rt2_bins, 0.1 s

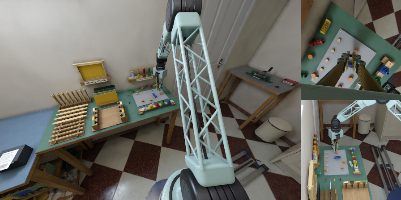R 884 -249 73, 3 -1 -100, -90 -43 -2, 11. Camera 59 179 710, 70 -28 -66, -37 -93 0

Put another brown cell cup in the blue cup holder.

0 106 126 132 127 128 154 255
